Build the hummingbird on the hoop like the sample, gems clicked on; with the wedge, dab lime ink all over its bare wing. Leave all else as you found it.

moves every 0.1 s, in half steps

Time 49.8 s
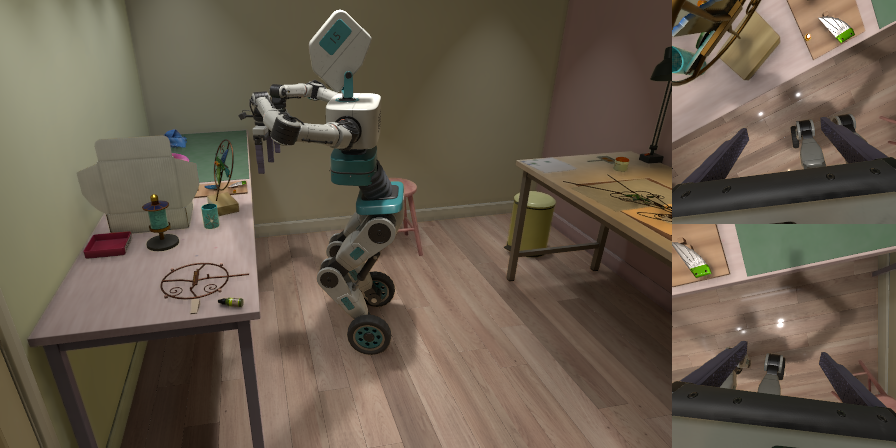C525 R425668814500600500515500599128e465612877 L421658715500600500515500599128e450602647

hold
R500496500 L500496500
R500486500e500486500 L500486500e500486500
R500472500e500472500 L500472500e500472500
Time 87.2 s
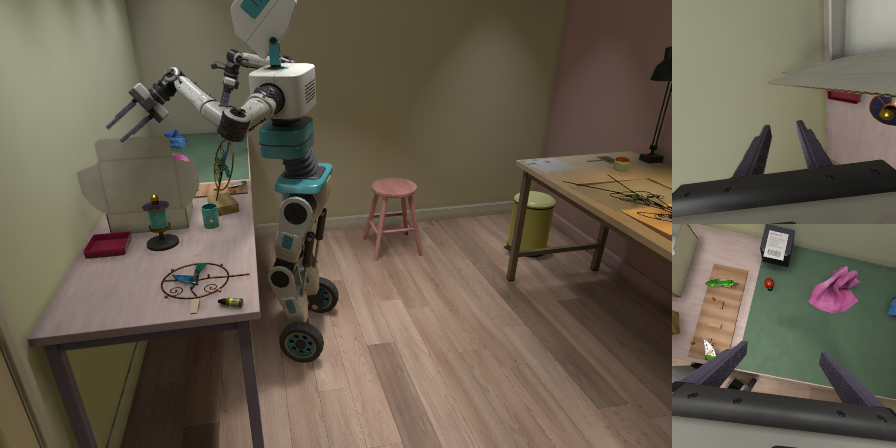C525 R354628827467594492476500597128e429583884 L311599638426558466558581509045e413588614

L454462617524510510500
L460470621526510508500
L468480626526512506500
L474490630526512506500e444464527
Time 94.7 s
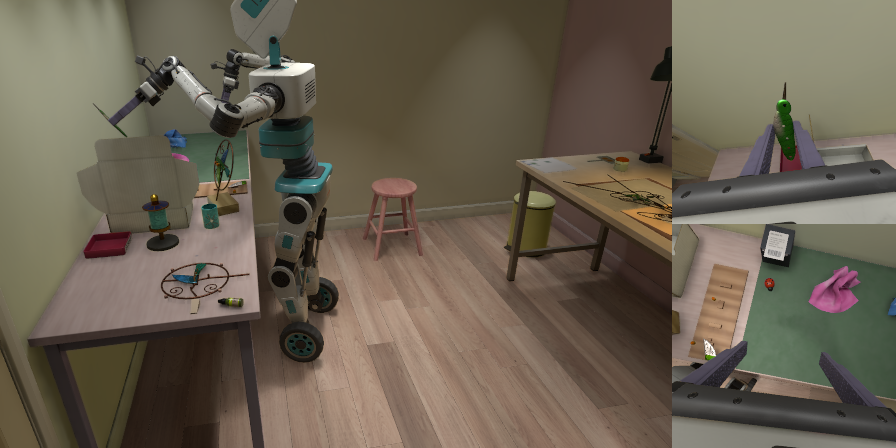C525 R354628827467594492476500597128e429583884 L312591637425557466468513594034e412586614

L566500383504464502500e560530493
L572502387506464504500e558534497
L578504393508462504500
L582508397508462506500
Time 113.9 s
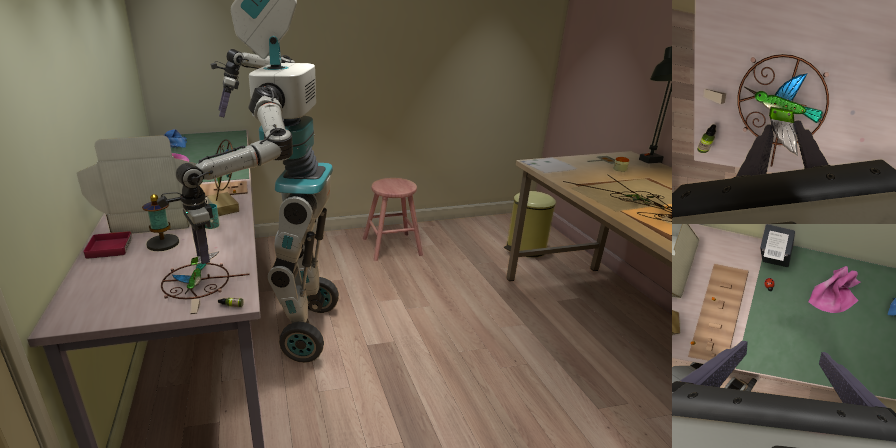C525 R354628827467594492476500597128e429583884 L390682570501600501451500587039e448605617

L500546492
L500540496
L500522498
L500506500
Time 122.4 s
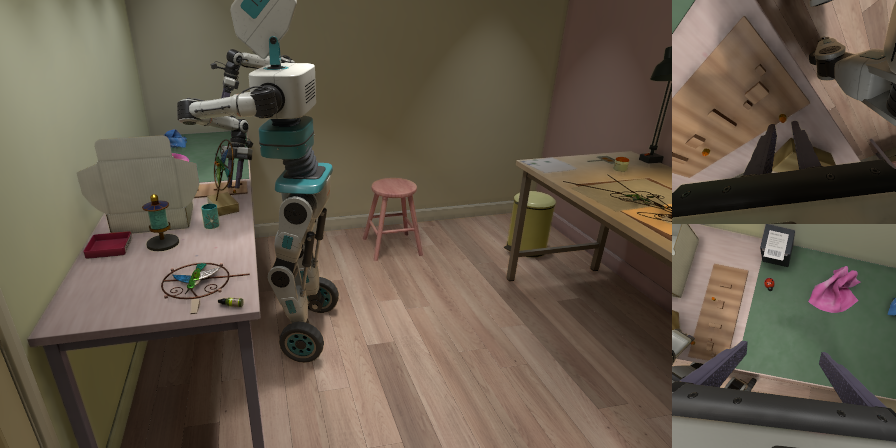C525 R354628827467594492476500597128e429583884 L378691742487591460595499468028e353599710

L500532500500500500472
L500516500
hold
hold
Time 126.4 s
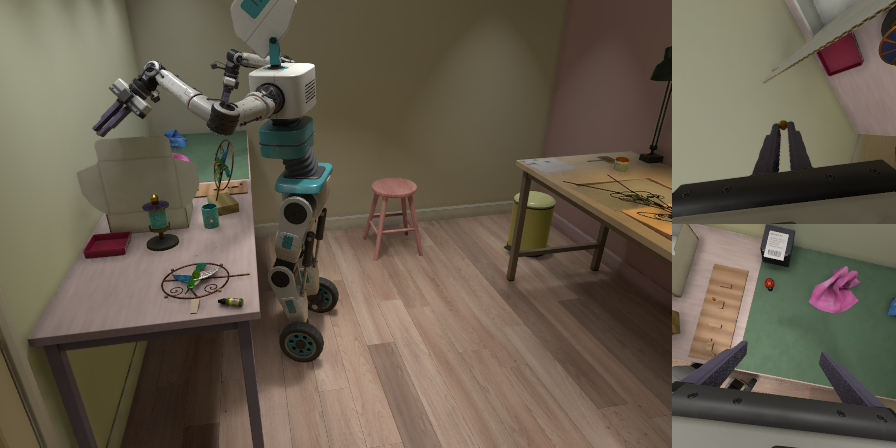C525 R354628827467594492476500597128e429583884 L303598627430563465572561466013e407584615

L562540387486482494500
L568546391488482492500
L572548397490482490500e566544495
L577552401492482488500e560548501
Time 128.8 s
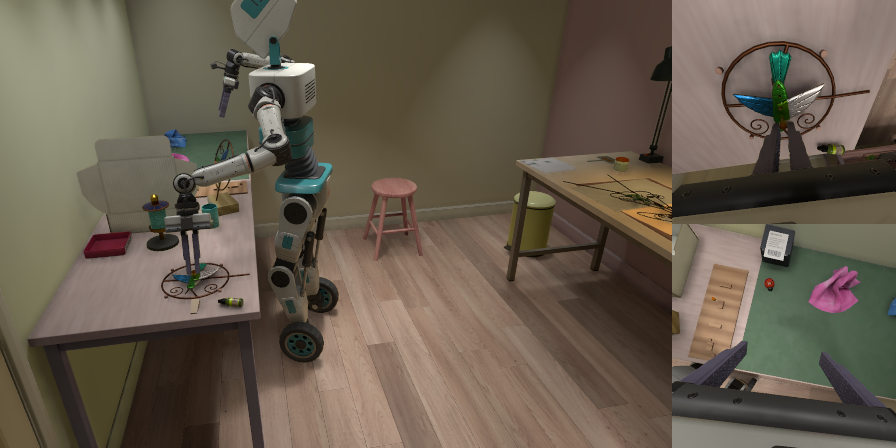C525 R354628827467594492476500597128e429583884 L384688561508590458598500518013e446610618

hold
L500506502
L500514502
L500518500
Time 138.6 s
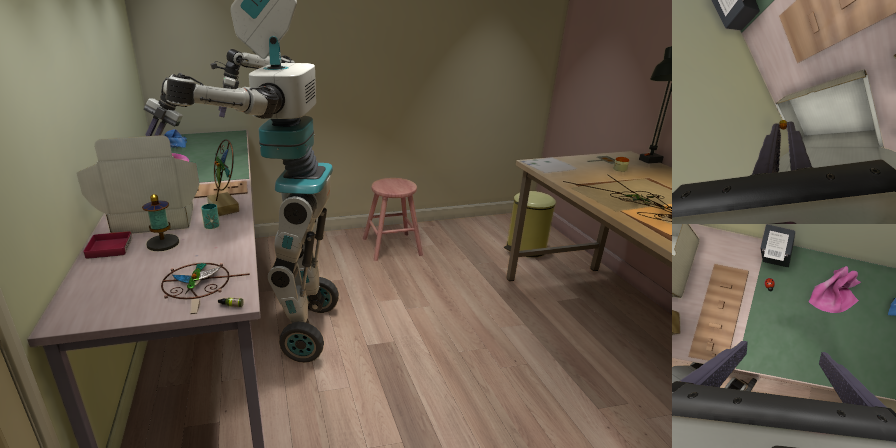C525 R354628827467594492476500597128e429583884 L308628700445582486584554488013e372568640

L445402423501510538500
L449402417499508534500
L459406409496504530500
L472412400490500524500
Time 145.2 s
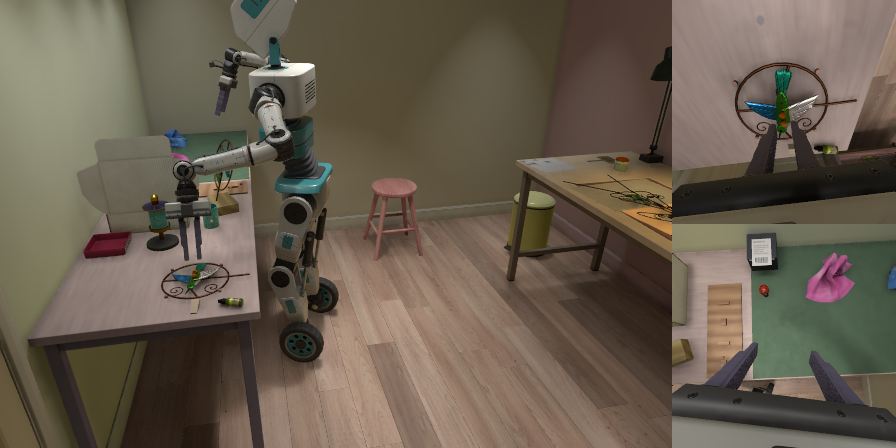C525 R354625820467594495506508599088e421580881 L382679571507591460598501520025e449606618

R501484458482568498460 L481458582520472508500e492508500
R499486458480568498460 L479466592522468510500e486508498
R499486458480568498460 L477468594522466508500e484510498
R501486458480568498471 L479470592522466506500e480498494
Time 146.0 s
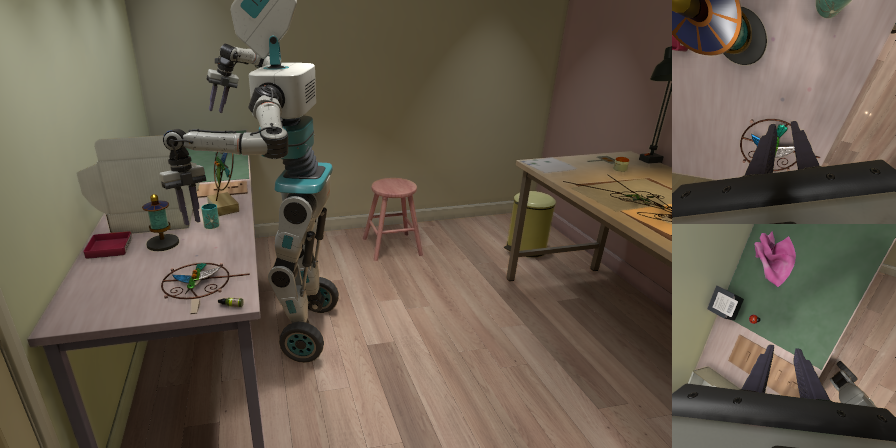C525 R354619801466594503587530540036e402571868 L375665604508599488583500556025e444603616

R499486460482566502500 L498498508
R501486462486550504500
R500490470492530502500
R500494484496514500500
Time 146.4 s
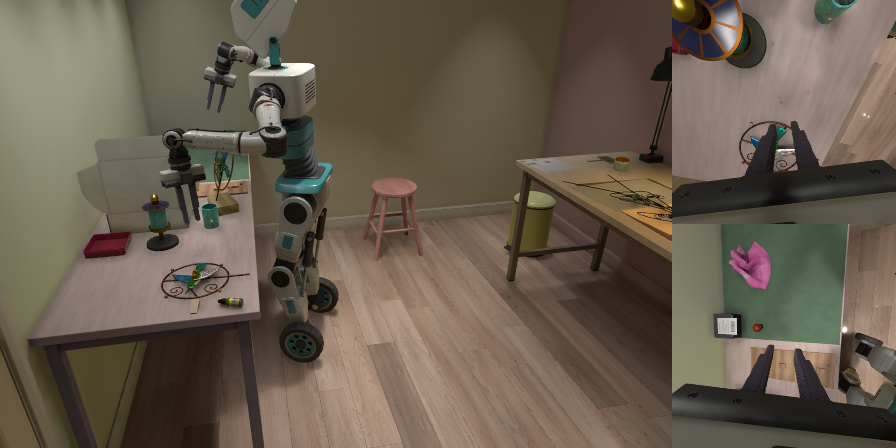C525 R354616793467594507594533503036e395567860 L375665605508599489582500557025e444603616

R500498494
hold
hold
B500500502
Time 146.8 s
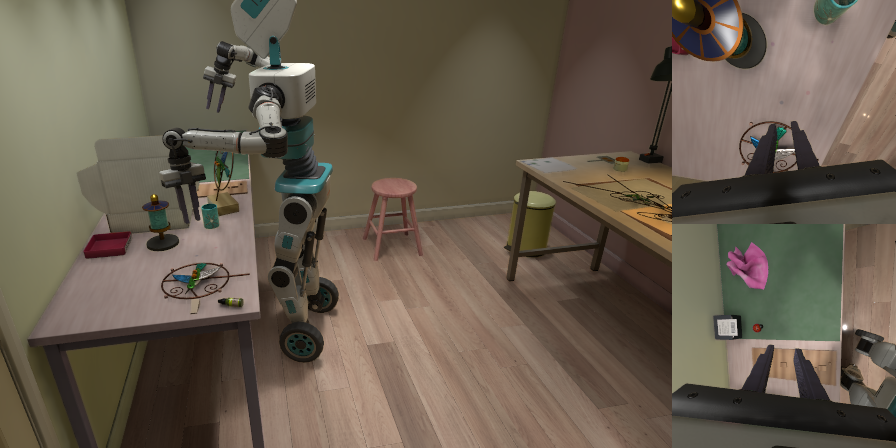C525 R354616793467594506594533501036e394567860 L375665605508599489582500557025e444603616

B499500505
B498500511
B497500517
B497500523
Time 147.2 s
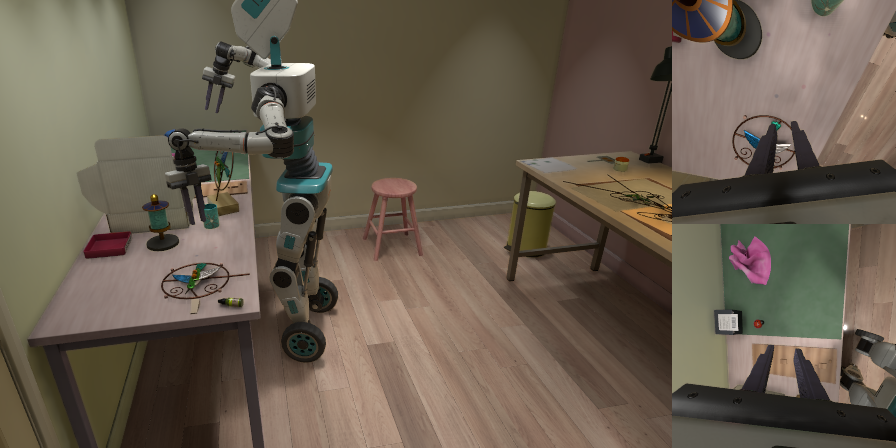C525 R353616789467594505594533504036e391567858 L381665602509599489580500560025e449603616

L502500498 B496500529
L502500498500498500500 B495500535
R500500498 B494500540
B494500545
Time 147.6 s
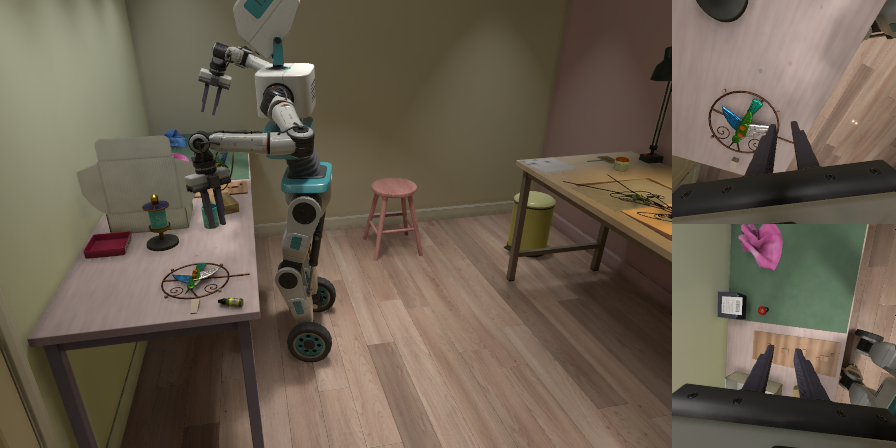C525 R351616777466594501593533515036e382567851 L401665595510599490572500569025e465603616

B493499549
B492499554
L502500500 B492499559
B492500563
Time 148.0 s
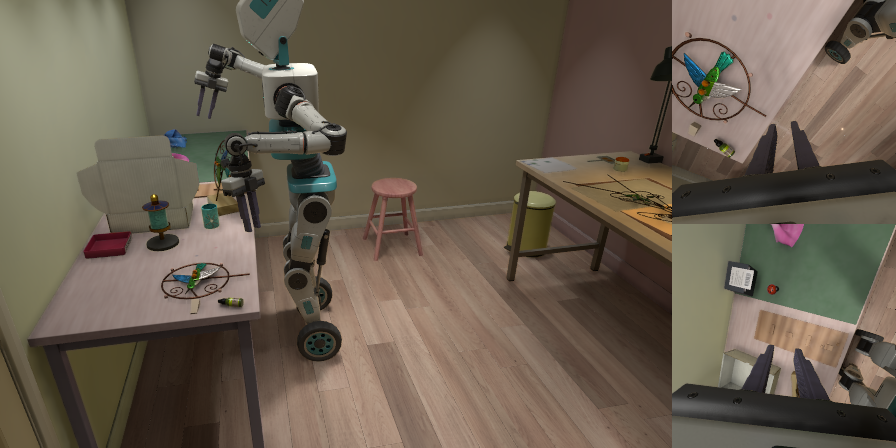C525 R351616759467594496589533531036e369567838 L431665588511599492559500581025e490603620

B491500567
R500500498 B490500570
B489499573
B489499576
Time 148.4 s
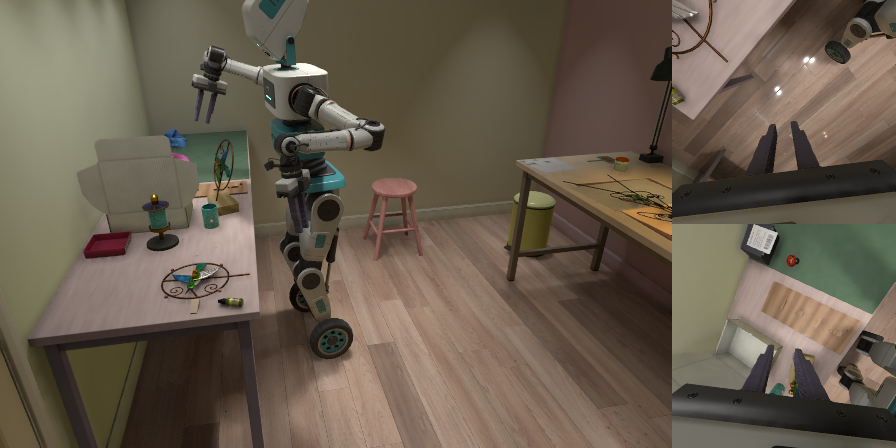C525 R356616737468594488580533549036e356567818 L471665587513599495540500591025e520603631

B489499579
B489499581
L502500500 B488499582
B488499583
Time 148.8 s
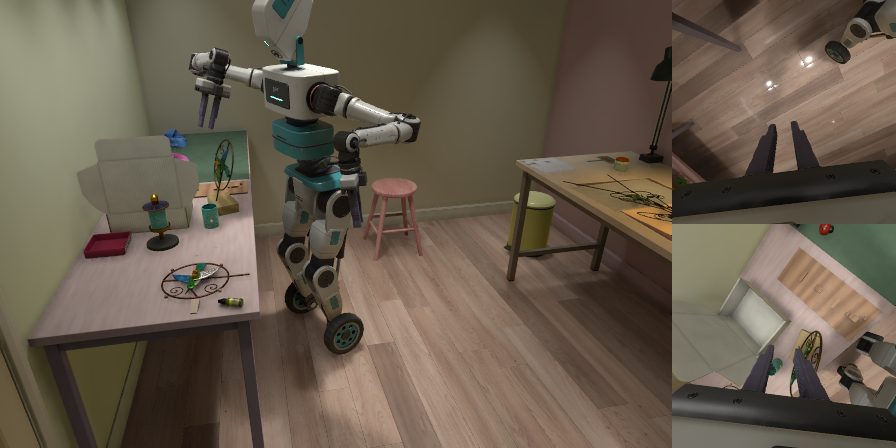C525 R366616713472594481566533568036e347567792 L515665597514599498516500599025e552603652

B488499584
B489499584
B489499584
B488499584
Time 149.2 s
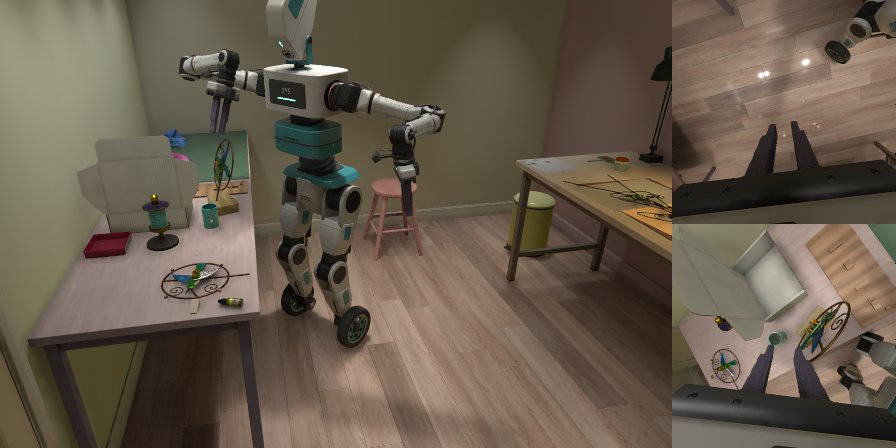C525 R383616692478594474546533582036e344567764 L557665619514599502490500600025e578603681

B488499583
B488499581
B489499580
L498500500 B489500578
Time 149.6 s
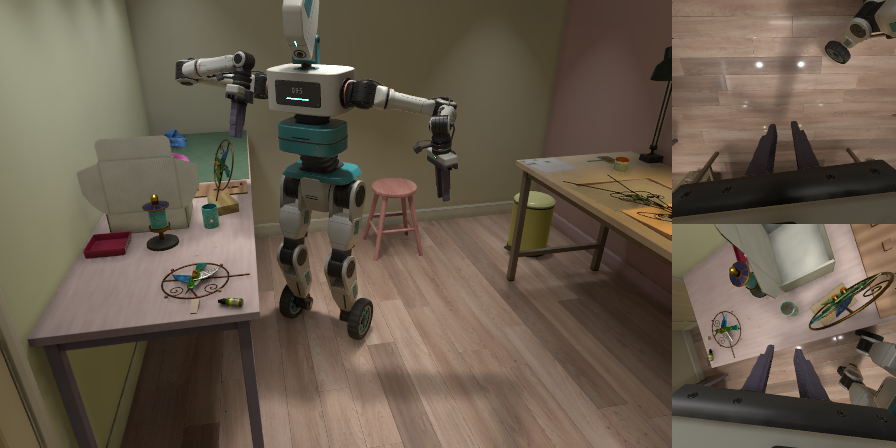C525 R404616677485594470524533591036e348567736 L590665649513599505466500594025e596603714

B490500575
B490499572
B490499569
B491499566
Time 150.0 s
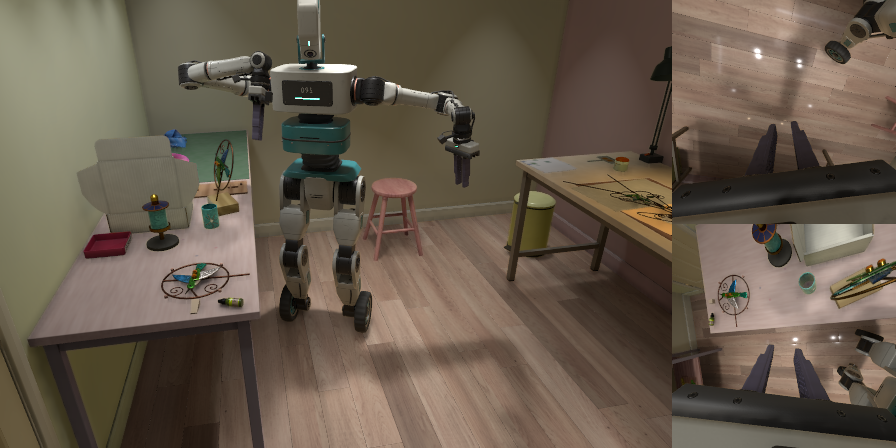C525 R425616668492594467504533594036e358567714 L613665681511599508446500584025e604603747

B491500562
L500500498 B492500557
B493500552
R498500500 B493499548
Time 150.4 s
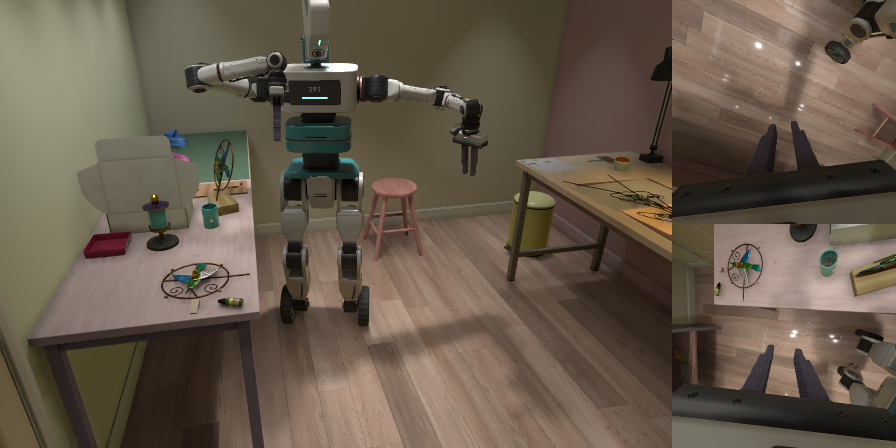C525 R442616665498594466487533593036e369567697 L625665710510599509433500574025e605603774

B494499543
B495500538
B495500532
L500500498 B496500527
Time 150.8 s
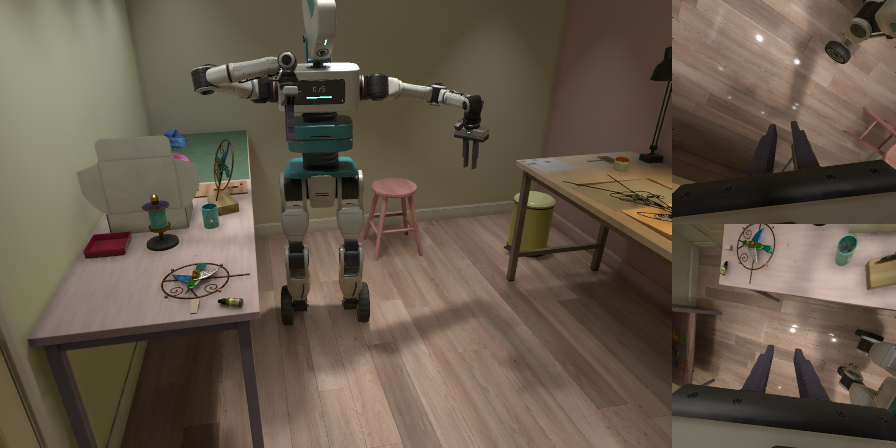C525 R453616664501594466477533591036e378567688 L631665729509599511425500566025e603603792

B497500521
R498500500 L498500498 B498500515
R498500500 B499500509
R498500500 L500500498 B500500504
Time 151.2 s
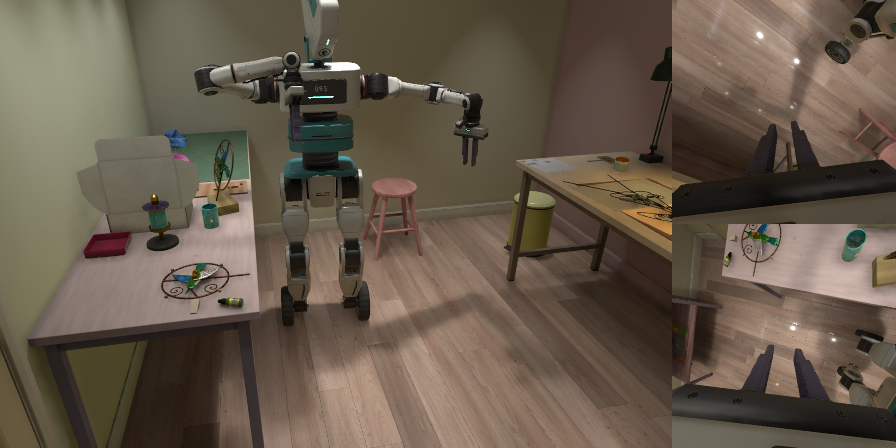C525 R457616664503594466473533590036e382567684 L632665736508599511422500563025e602603799

B504500502
B511500504
B519500507
B526500509
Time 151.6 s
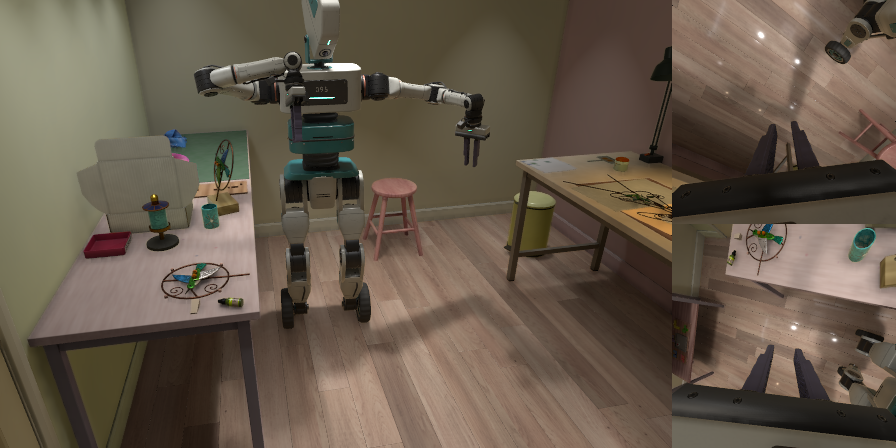C525 R459616658504594466472533590036e383567679 L633665732508599511421500562025e602603796

B533501511
B540501514
B547501517
B552501518
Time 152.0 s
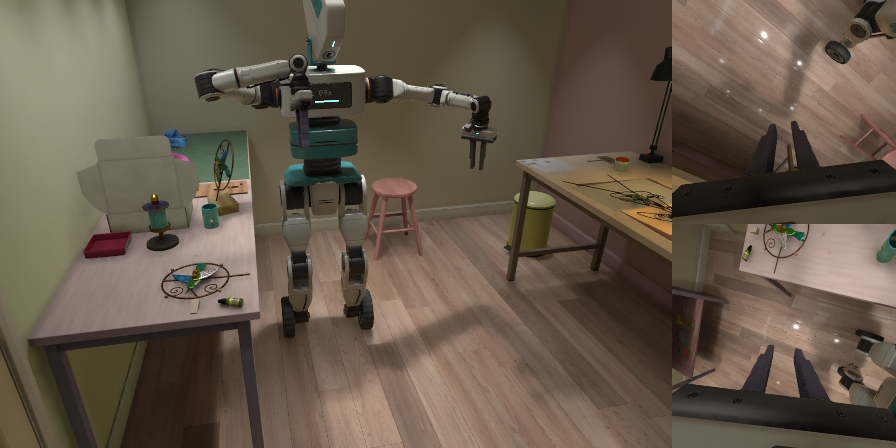C525 R467616639505594466468533589036e389567658 L637665721508599511419500558025e603603785

B557501520
L500500500 B561501521
B565501523
B567501524
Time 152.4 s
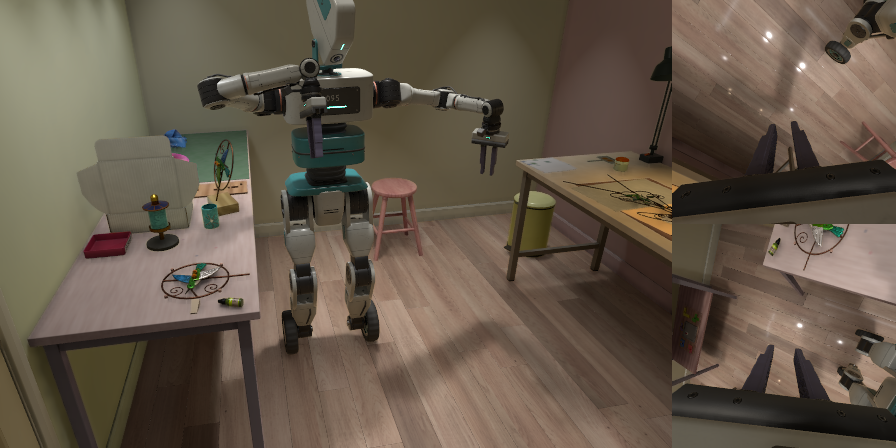C525 R479616611507594467462533586036e400567626 L643665705507599512415500552025e605603767

B569501524
R502500500 B570502524
B571502525
B570502525
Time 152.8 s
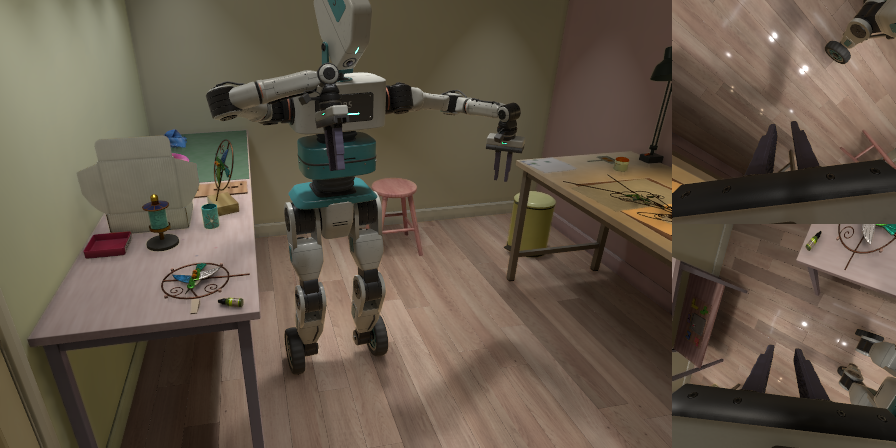C525 R496616581510594468456533583036e415567590 L652665687506599513411500546025e609603746

B568501524
L500500502 B566501523
B563501522
B559502521
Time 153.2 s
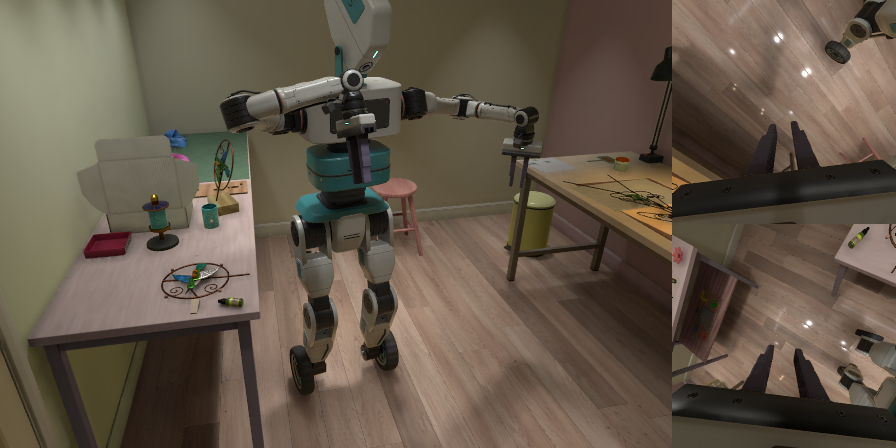C525 R513616555512594469450533580036e432567557 L661665671505599513408500539025e615603727

B554501519
R498498502 L500500500 B548501517
B542501515
B536500513
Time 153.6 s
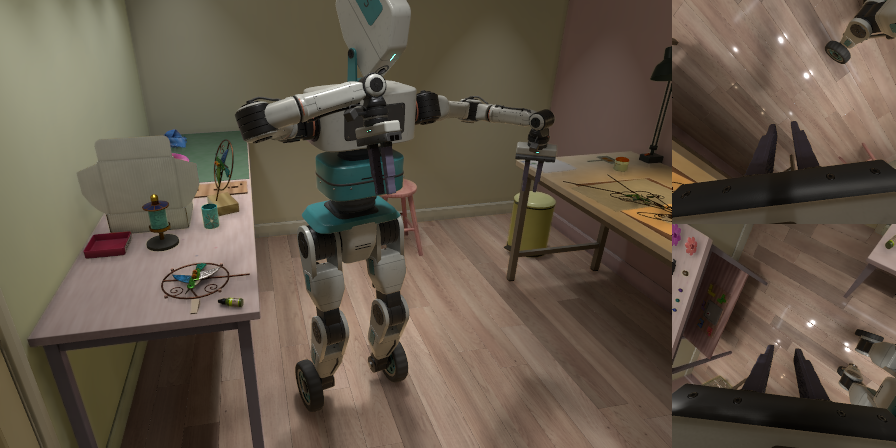C525 R526616537514594469446533577036e447567534 L669665660504599513406499535025e620603713

B530500510
B522500507
B514500505
B507500503
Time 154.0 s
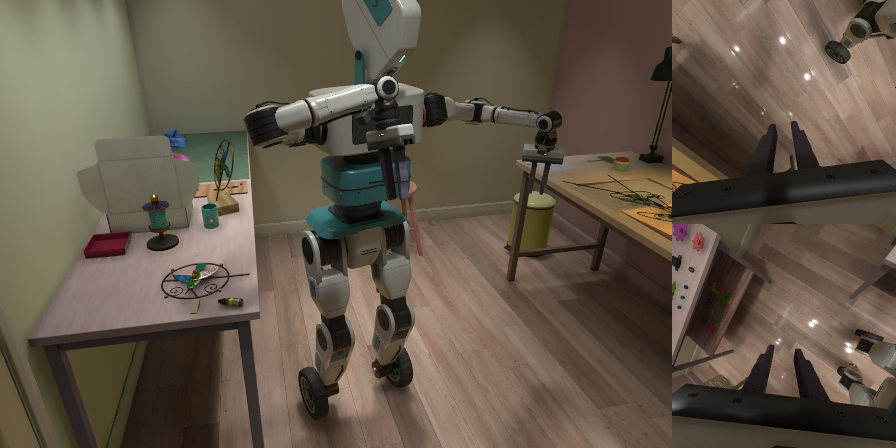C525 R532616529514594469444533576036e454567523 L672665656504599513406499533025e622603706

B503500498
B502500491
B505500483
B509500474
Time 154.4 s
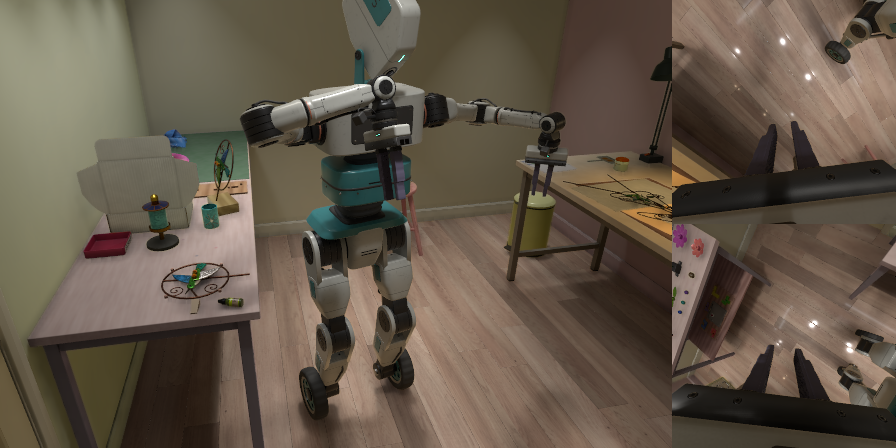C525 R529616527513594469447533578036e451567523 L673665649505599513407500536025e625603702

R500502498 L500500496500502500500 B512500466
B514499459
B516499453
R498500500 L500500498 B518499446
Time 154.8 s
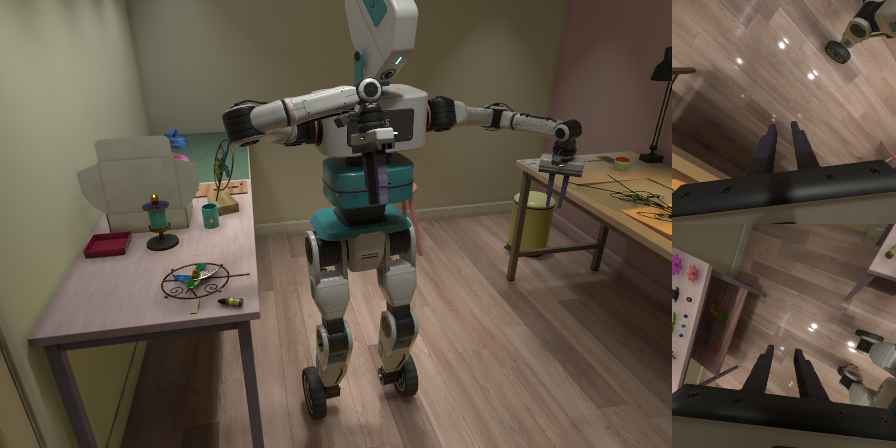C525 R517616520509594467458533584036e440567526 L676665621506599512413500549025e634603682

B520499440
B522499435
B523499431
B524498426
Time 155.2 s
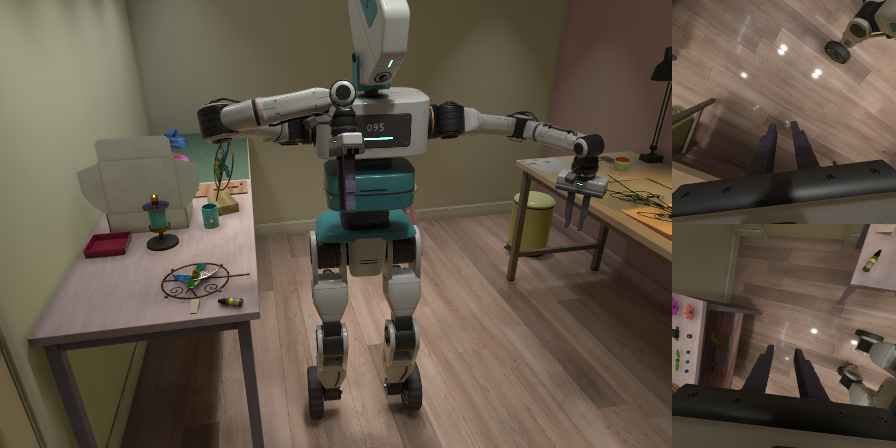C525 R497616512502594466476533591036e424567533 L673665578509599511425499566025e645603648

R498500500 B525498423
L498498498 B526498421
R498500500500502500500 B527498419
R500500500 B527498418
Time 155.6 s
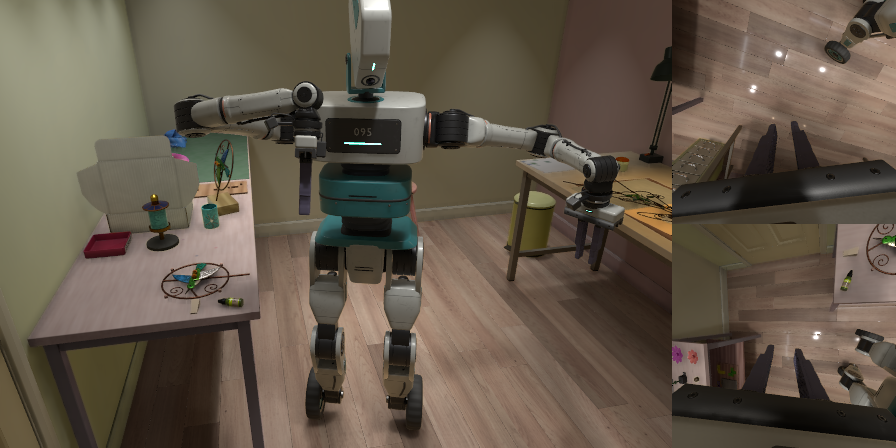C525 R471616509494594467500533594036e405567547 L658665529511599508443499582025e648603604

B527498419
B526498420
B526498422
B525498424
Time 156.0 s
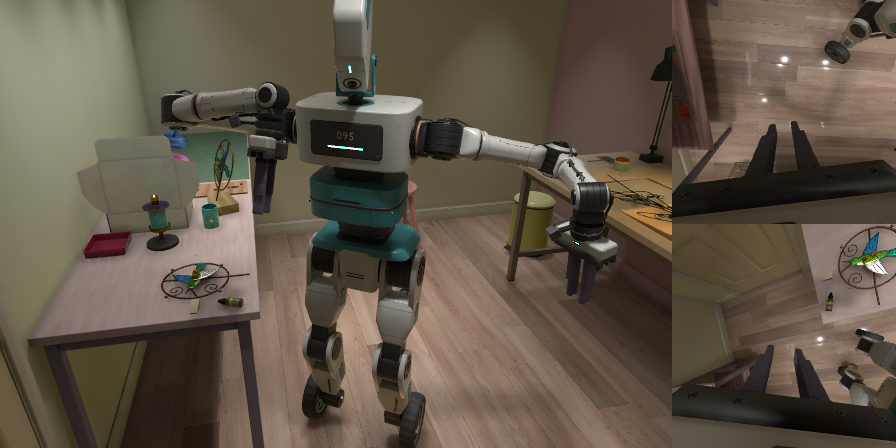C525 R445616511486594469523533591036e391567564 L632665486513599506465499594025e640603561

B524498427
B522499432
L502500502 B521499437
B519499442
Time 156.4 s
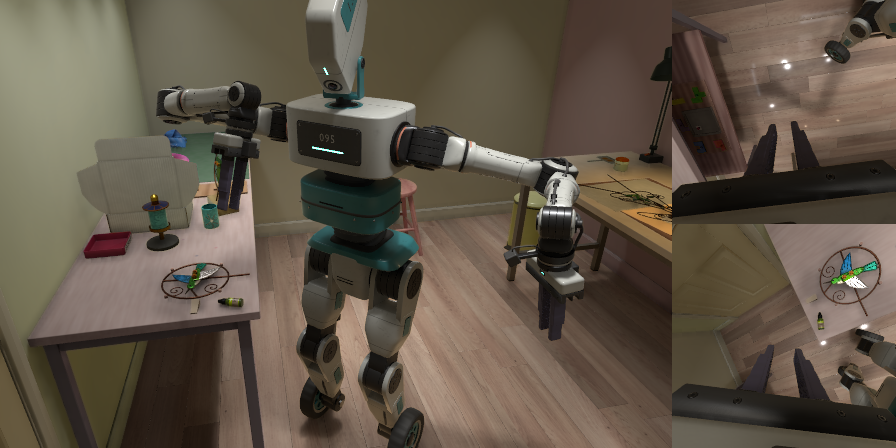C525 R425616518480594473541533585036e382567582 L603665455514599503484499599025e625603526

B517499448
R500500500 B515499455
B513500462
B510500469
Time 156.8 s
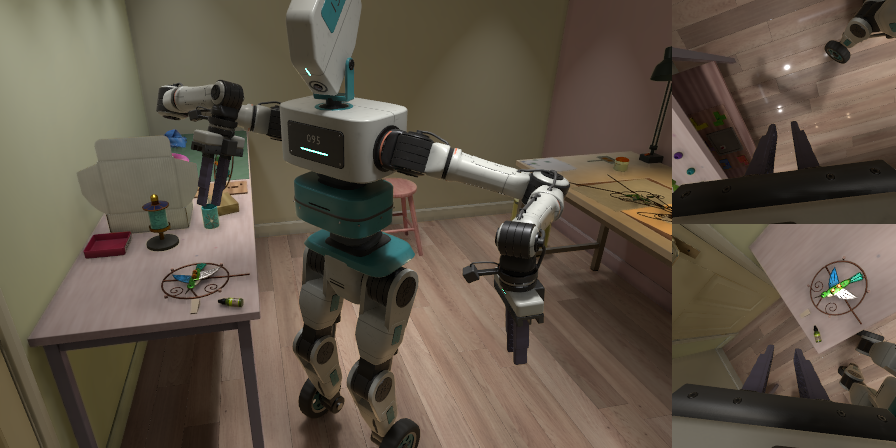C525 R413616525476594476552533579036e379567594 L581665439514599501498499600025e611603505

R502500498 L502500500 B507500477
R502500500500498500500 L502500502 B505500486
R502500500 L504500502 B502500494
B500500498
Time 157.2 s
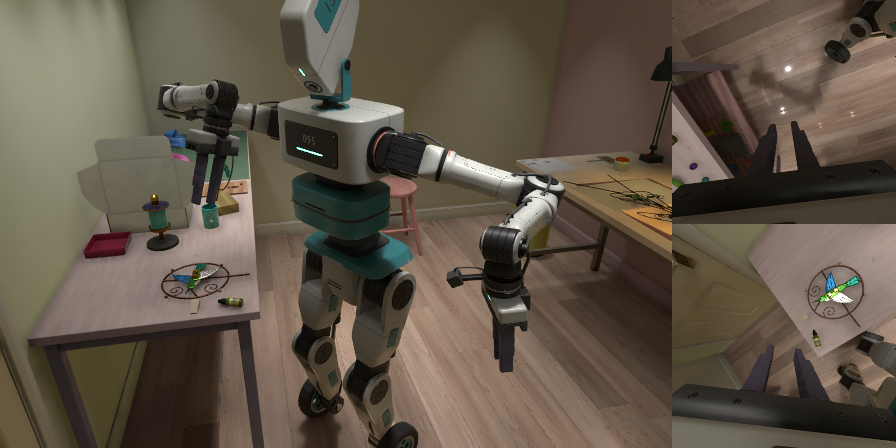C525 R410616527476594476554533577036e378567599 L575665435514599500501499600025e606603498

B500500498
B501500497
B502500495
B503500494
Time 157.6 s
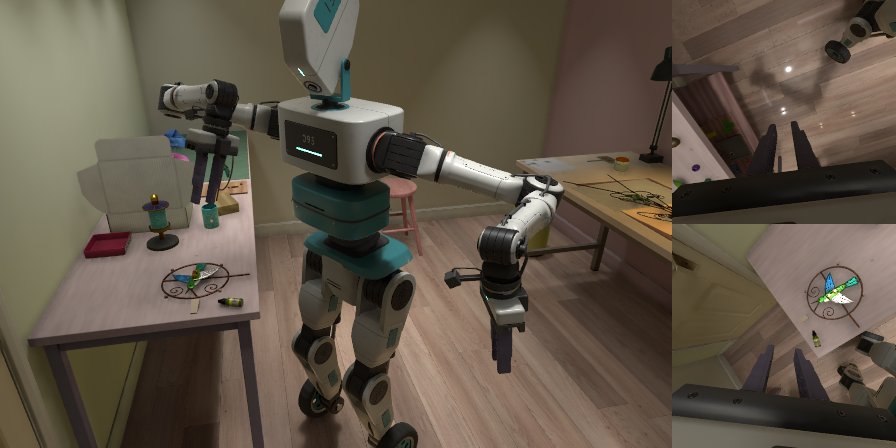C525 R409616528475594477555533577036e378567600 L573665434514599500503500600025e605603497

B503500492
B503500491
B503500489
B504500488
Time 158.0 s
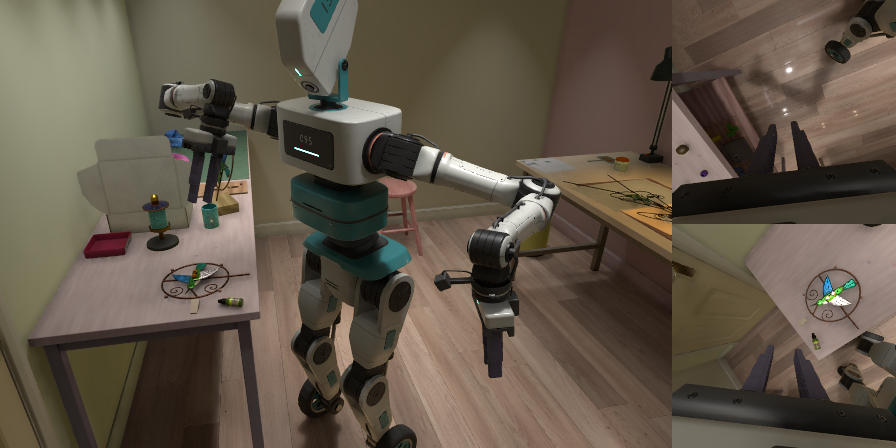C525 R406616530475594477557533575036e378567602 L567665431514599500506500600025e602603493

B504500487
B505500487
B505500486
B505500485
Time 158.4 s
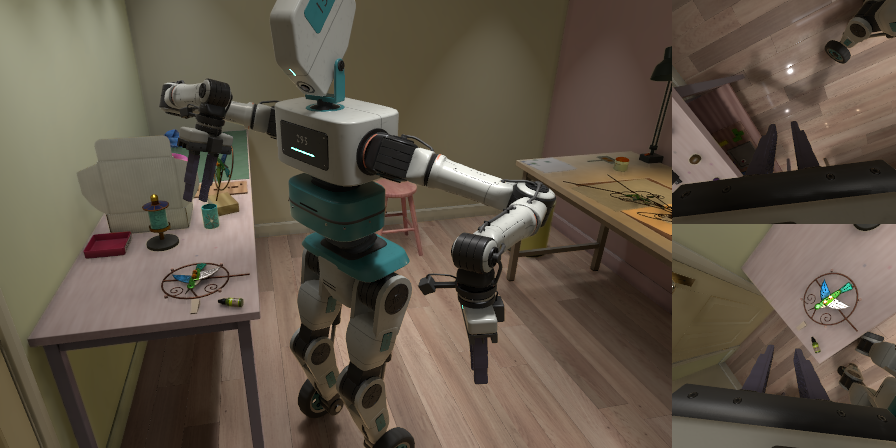C525 R403616532474594479560533573036e377567606 L559665427514599499510500600025e597603488

B505500484
B506500483
B506500483
B506500483
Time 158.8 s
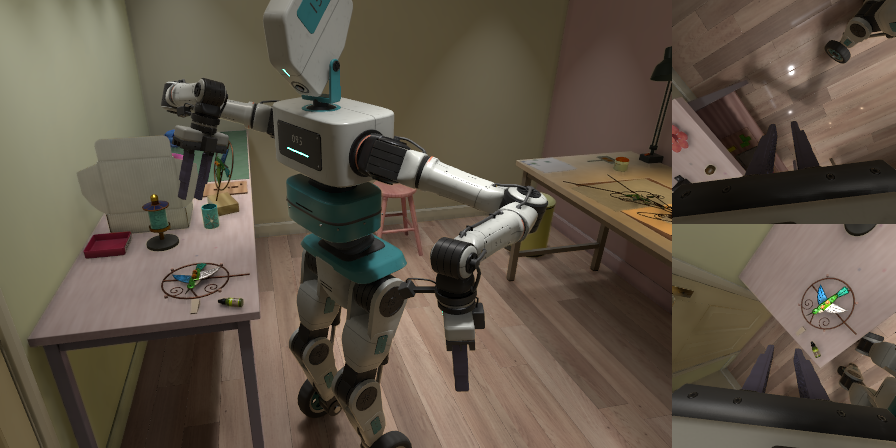C525 R399616536473594480564533569036e377567610 L550665423514599498515500599025e590603482

B505500483
B505499482
B506499482
B506500483
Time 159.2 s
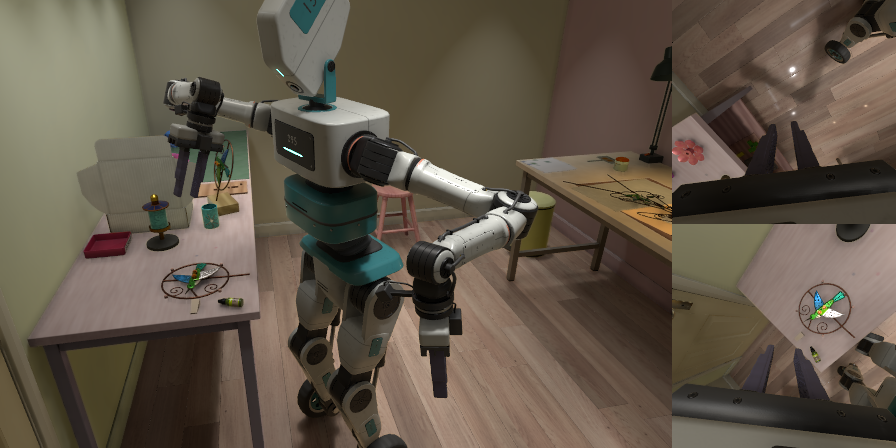C525 R395616540472594481568533566036e377567616 L539665419514599498520500598025e583603475

B506500484
B505500484
B505500484
B505500485
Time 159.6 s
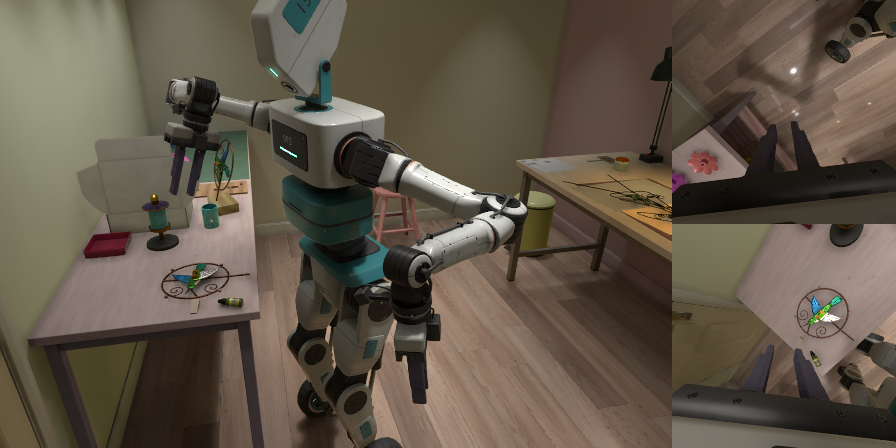C525 R391616544471594483571533562036e377567620 L530665416514599497525500597025e576603470

B505500486
B504500488
B504500489
B503500489
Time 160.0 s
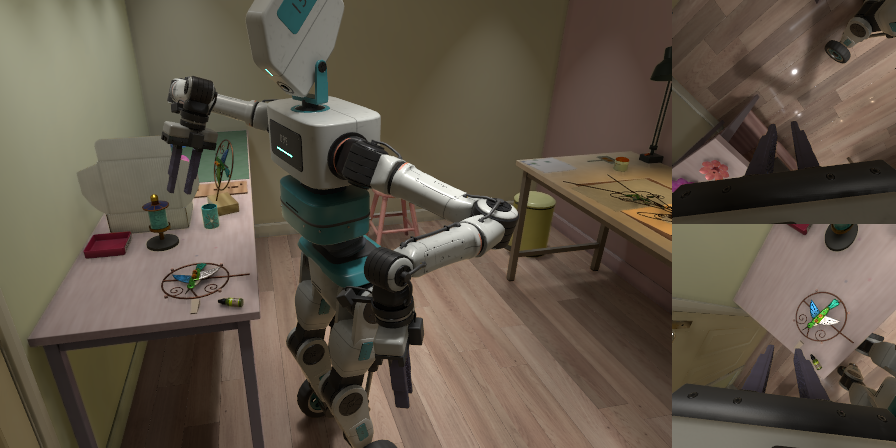C525 R389616547470594484573533560036e377567624 L522665413513599496529500596025e570603466

B503500490
B503500492
B502500494
B501500495
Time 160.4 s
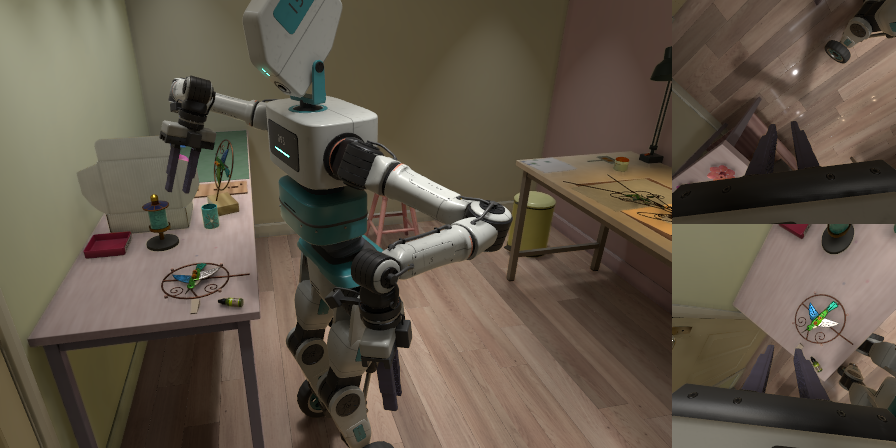C525 R387616548470594485574533558036e378567626 L517665412513599496531500595025e566603463

B501500496
hold
hold
hold
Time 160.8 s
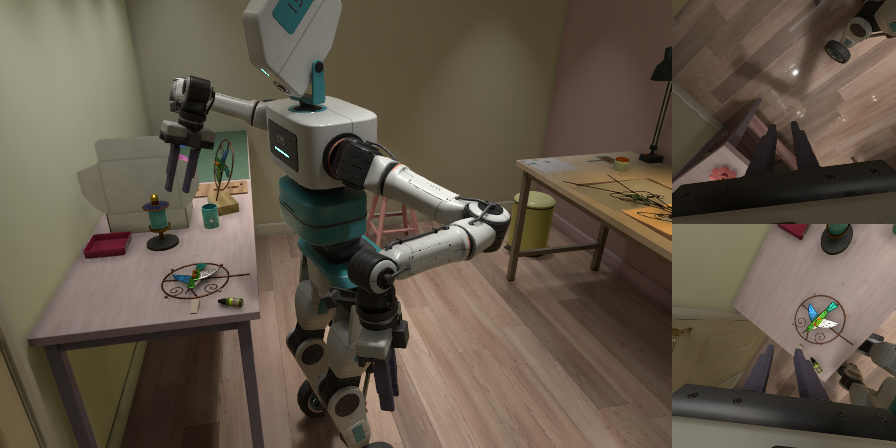C525 R387616549470594485575533558036e378567627 L516665412513599496531500595025e565603463

hold
hold
hold
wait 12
R508518496498506500500 L484498494498510502500
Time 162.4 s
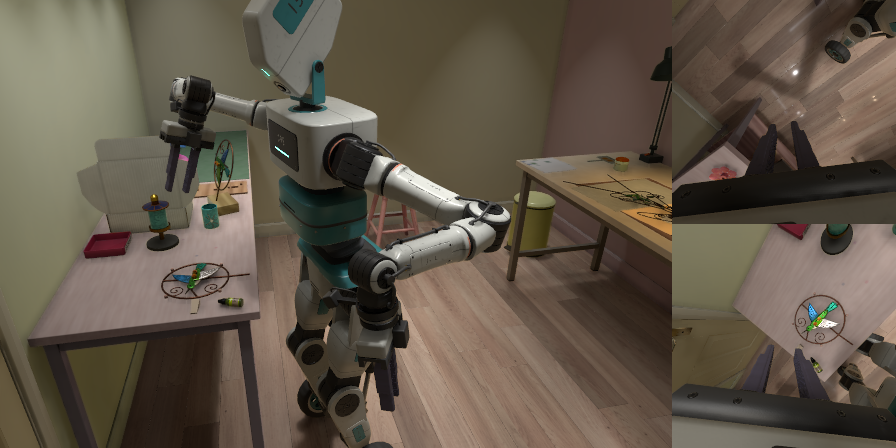C525 R387616549470594485575534557036e378567627 L516665412513599496532500595025e565603463

R518538490496518498500 L464494483494522502500
R526552488492538494500 L432490473490538504500
R530558486486558492500 L404486467486554506500e469486464
R528558486484568492500 L384484472482566506500e459484457
